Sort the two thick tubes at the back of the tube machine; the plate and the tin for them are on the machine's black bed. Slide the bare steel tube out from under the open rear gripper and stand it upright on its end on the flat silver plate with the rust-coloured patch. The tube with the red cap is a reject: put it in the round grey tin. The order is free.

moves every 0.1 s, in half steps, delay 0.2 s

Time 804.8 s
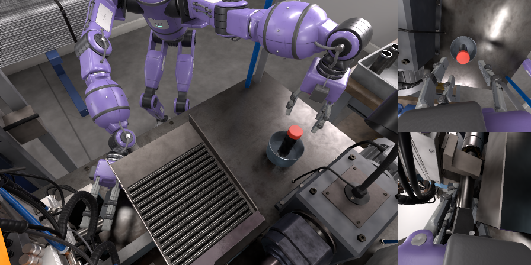C555 R437674296490511401488598512038e413636429 L579638364500600500412500548071e526602424

hold
hold
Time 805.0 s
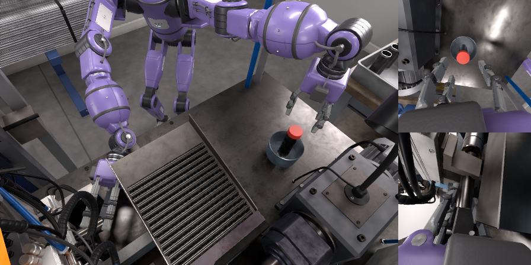C555 R437674296490510401488599512038e413636429 L579638364500600500412500548071e526602424

hold
R502510502
R504508502504498496500
R506504503
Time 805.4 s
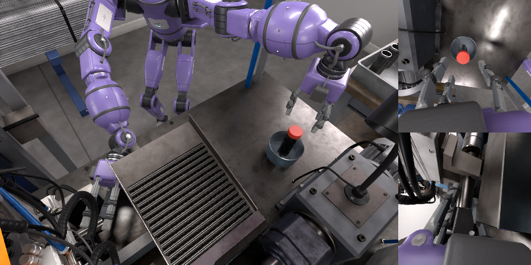C555 R437674296490511401488599512038e413636429 L579638364500600500412500548071e526602424

R510498505504496496500
R513494509
